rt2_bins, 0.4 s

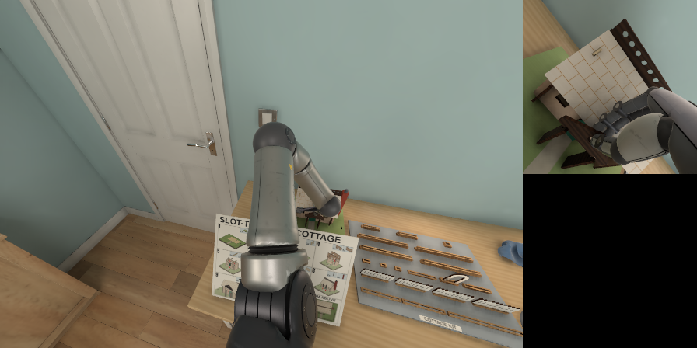R -26 -583 121, -3 -6 -100, 2 -100 6, 0, tips 13 32 104, 20 44 105, 6 44 105, -8 36 47. Base. Head -75 40. Camera 72 -85 712, 20 -74 -64, -96 -27 0

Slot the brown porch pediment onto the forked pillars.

0 128 128 129 128 128 128 255 128 128 128 128 128 128 128 128 128 128 128 128 128 128 128 128 128
